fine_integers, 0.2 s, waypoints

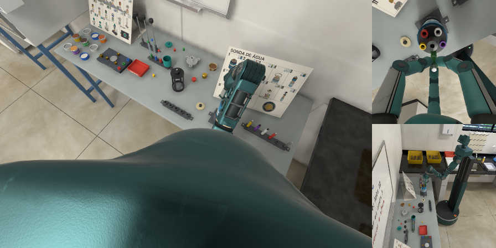R 512 -72 1085, -2 -1 -100, -97 -23 2, 8, tips 0 -12 151, 10 6 152, -11 6 152. Base. Head 15 67. Camera 87 15 1688, 38 10 -92, 25 -97 0
51194,-7242,108459,24458,-19450,-196,785,0,-1201,15133,1040,600,15223,-1096,633,15189,0,0,0,2538,11629

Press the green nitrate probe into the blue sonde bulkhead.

51198,-7245,108651,24709,-19127,-193,852,0,-1256,15116,1105,580,15202,-1166,616,15169,5,0,2,2538,11629
